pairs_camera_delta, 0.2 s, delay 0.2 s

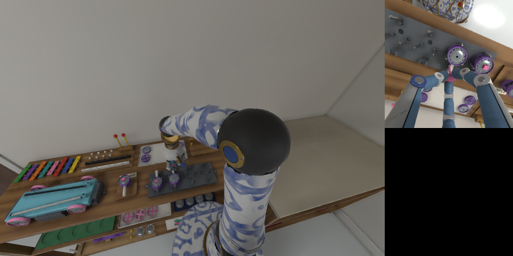R -85 182 634, 0 75 66, -100 4 -5, 11, tips 0 -10 146, 14 8 146, -13 7 146. Base. Camera 1484, 0 -75 -66

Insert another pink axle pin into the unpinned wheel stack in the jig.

position x=-10 y=+23 z=-14 rotation rx=-0.5 ry=-0.1 rz=+0.1 grip=-11 thumb thumb_x=+0 thumb_y=+12 thumb_z=-7 index index_x=-17 index_y=-8 index_z=-10 middle middle_x=+17 middle_y=-9 middle_z=-10 | base forward=+0 left=+0 turn_left=+0.0
